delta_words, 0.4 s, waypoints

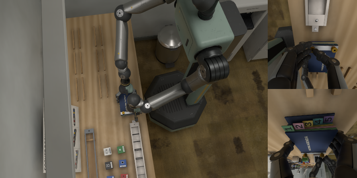R -55 1727 536, 4 89 -45, 99 3 15, 99, tips 0 -59 145, 23 55 147, 0 57 147, -23 57 146. L -8 1689 450, 0 100 0, -100 0 -8, 2, tips 0 10 145, 23 -9 147, 0 -10 146, -23 -10 147. Base. Camera 1758, -1 94 33, 100 1 0

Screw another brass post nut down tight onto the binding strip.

R down 4 away 1 tipaway 0 close 15t500531499i500485501m500479501r500480501 L right 2 down 8 away 1 cw 1 open 7t500507502i500500500m500500500r500500500 B500500500
